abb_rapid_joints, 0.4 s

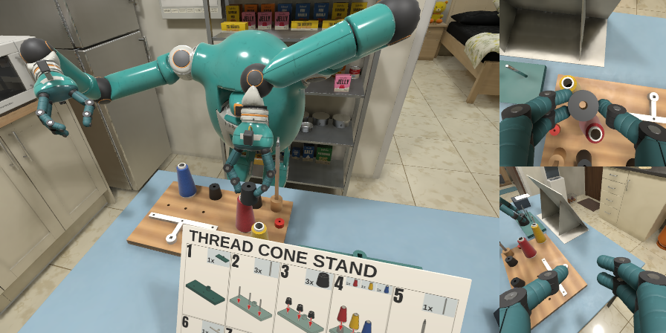R joints 56 70 4 100 102 -77 69, 556 -264 1127, 48 70 -53, 82 -57 0, 34, tips 0 -26 146, 12 25 147, -12 25 147. L joints 138 66 -111 118 -98 63 -2, 533 157 1006, 48 4 -87, 11 -99 1, 29, tips 0 25 145, 12 -20 146, -12 -22 147. Torso joints 433. Base. Camera 962 313 1409, -75 -27 -60, -30 95 -4
T_ROB_R: MoveAbsJ [56.3,69.7,3.6,99.9,102.5,-76.8,69.0], vmax, fine, tool0;
T_ROB_R: g_MoveTo 34.1;
T_ROB_R: Set_thumb [0.0,-26.3,145.9];
T_ROB_R: Set_index [11.5,25.0,146.5];
T_ROB_R: Set_middle [-11.5,24.8,146.6];
T_ROB_L: MoveAbsJ [138.2,66.3,-110.6,118.1,-97.8,63.3,-1.5], vmax, fine, tool0;
T_ROB_L: g_MoveTo 29.0;
T_ROB_L: Set_thumb [0.0,25.1,145.2];
T_ROB_L: Set_index [11.5,-20.3,146.4];
T_ROB_L: Set_middle [-11.5,-21.7,146.6];
Set_torso [432.9];
Set_base [0.0,0.0,0.0];

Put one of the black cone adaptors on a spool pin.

T_ROB_R: MoveAbsJ [56.2,69.7,3.6,99.9,102.4,-76.7,69.0], vmax, fine, tool0;
T_ROB_R: Set_thumb [0.0,-26.3,146.0];
T_ROB_R: Set_index [11.5,24.6,146.9];
T_ROB_R: Set_middle [-11.5,25.1,146.9];
T_ROB_L: MoveAbsJ [138.1,79.9,-113.7,117.7,-97.9,63.2,-12.1], vmax, fine, tool0;
T_ROB_L: g_MoveTo 14.4;
T_ROB_L: Set_thumb [0.0,16.8,142.9];
T_ROB_L: Set_index [11.5,-14.5,144.5];
T_ROB_L: Set_middle [-11.5,-13.6,144.6];
